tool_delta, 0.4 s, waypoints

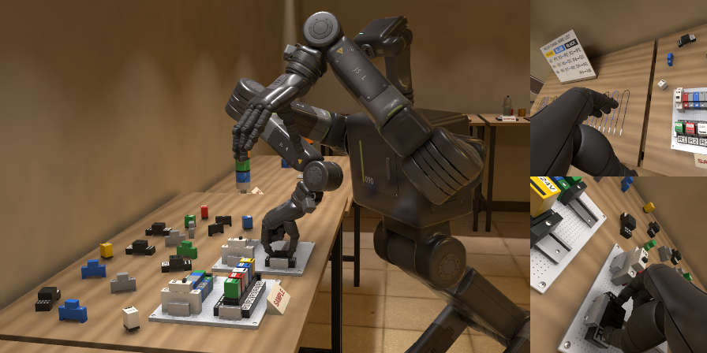R 23 458 1329, 2 98 19, -98 -2 21, 16, tips 15 24 124, 16 65 125, 6 45 63, -10 43 56, -22 42 51. L 4 164 1032, 0 100 0, 92 0 40, 96, tips 15 12 123, 21 -106 124, 4 -106 125, -13 -107 122, -28 -104 102. Base. Camera 502, -1 20 98, 100 3 0

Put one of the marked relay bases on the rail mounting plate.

R499500497500500500507t500495500i500505500m500500500r500500500l501499500 L500500500 B500500500
